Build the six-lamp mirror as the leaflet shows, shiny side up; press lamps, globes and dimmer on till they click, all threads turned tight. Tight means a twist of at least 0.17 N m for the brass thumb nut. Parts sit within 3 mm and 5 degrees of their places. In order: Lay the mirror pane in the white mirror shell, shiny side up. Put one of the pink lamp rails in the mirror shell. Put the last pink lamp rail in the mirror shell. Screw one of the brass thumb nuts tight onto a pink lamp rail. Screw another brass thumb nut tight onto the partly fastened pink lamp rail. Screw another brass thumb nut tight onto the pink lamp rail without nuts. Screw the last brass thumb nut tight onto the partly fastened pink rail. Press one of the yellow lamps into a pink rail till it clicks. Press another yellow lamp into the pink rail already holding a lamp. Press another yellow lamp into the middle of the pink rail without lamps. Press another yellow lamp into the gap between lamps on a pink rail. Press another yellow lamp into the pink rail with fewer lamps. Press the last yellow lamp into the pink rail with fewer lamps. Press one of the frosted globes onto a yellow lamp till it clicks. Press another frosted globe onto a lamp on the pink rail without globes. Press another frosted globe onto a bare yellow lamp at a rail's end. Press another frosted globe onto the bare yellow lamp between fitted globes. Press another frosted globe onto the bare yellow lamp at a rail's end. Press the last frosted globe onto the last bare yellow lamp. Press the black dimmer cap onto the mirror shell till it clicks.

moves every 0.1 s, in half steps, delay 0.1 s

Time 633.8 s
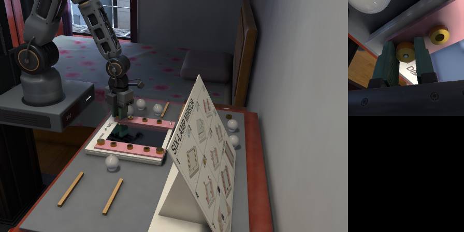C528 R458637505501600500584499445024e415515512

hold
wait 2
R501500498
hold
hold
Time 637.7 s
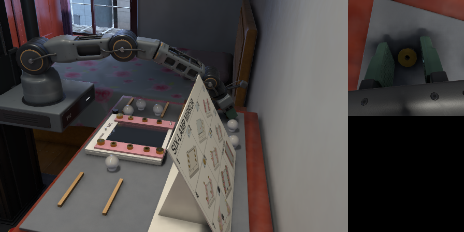C528 R569642530555583514526500403038e461575520

R500500500
hold
hold
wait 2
R480482490500496500500
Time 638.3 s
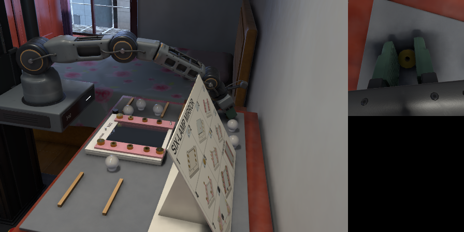C528 R569641530555583514526500403024e461575520

R454464476500492500500
R425456458500488500500
R404466450502484501500
R393470446502482501500
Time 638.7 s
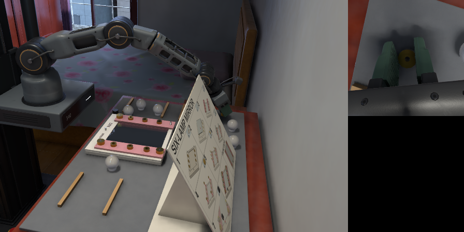C528 R555634522554582519533500406024e454553516

R387472442501480503500
R389474441501480503500
R387474440501480503500
R386474441500480500500
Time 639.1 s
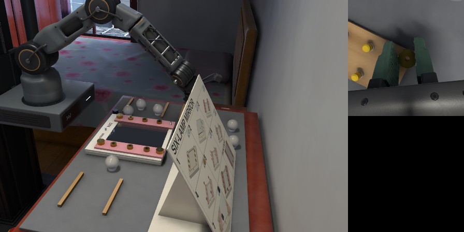C528 R535629511551582525544500410024e441535508

R391476445500480500500
R409484453501484503500
R434492466501488503500
R459498479500492500500
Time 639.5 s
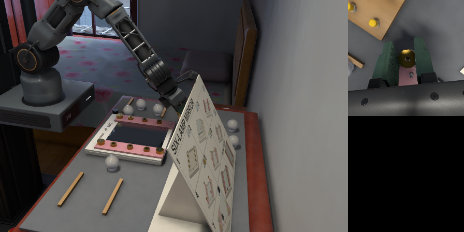C528 R513625500547582531555500416024e431526503

R477498488500494500500
R490500494
hold
hold
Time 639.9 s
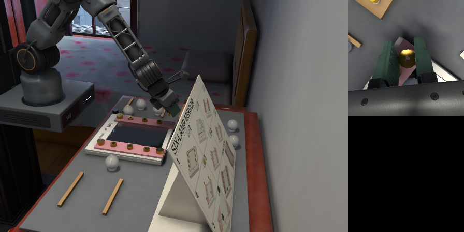C528 R509625498546583532558500418024e429525502

hold
R501518498
R503534499
R503534499
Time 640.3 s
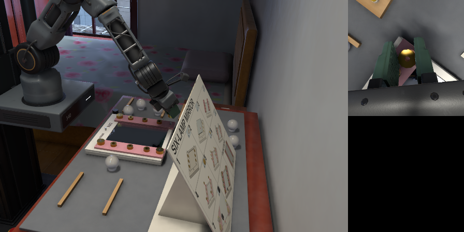C528 R509630498546583533558500418024e431527501

R501520498
R498512499
R500510500
R500508500
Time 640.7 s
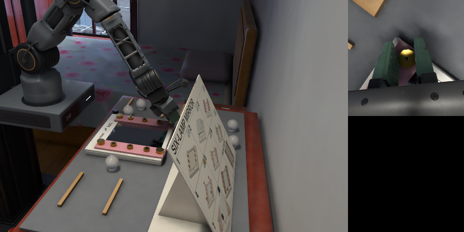C528 R509632498547582532558500418024e433528500

hold
hold
R500502500
R499496502
R499494502
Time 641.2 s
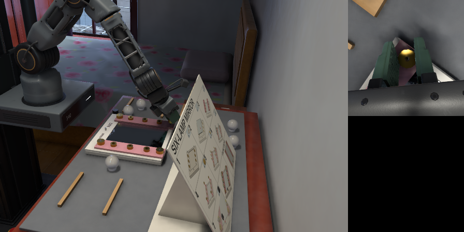C528 R509631498546583532558500418024e433528501

R500496500
hold
R500504500
R500508500
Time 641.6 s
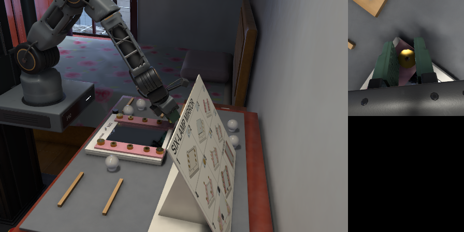C528 R509631498546583532558500418024e432528501

R500510500
R500508500
hold
hold
R500494500
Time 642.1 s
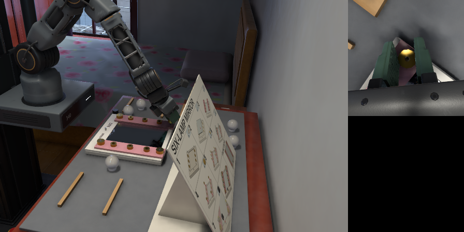C528 R509632498547582533558500418024e433528500

R500480500
R500468500
R500468500
R500480500
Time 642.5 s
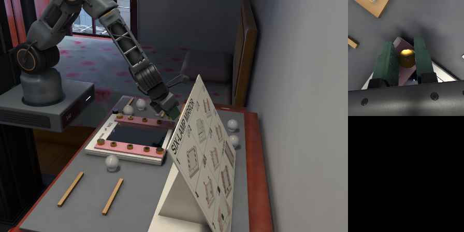C528 R509626498546583532558500418024e430526502

R500488500
hold
hold
hold
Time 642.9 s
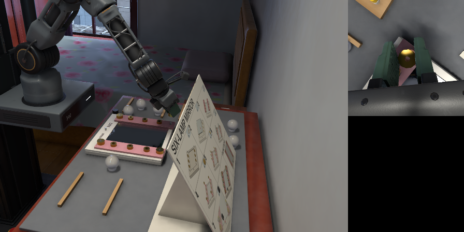C528 R509625498546583532558500418024e429525502

R497518501
R497534501
R497534501
R498520499
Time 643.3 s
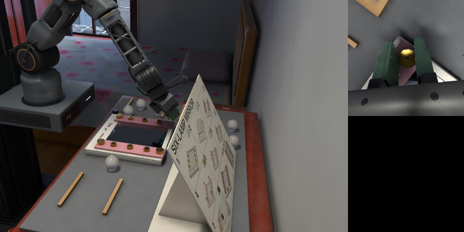C528 R509630498546583533558500418024e432527501

R497514501
R500512500
hold
hold
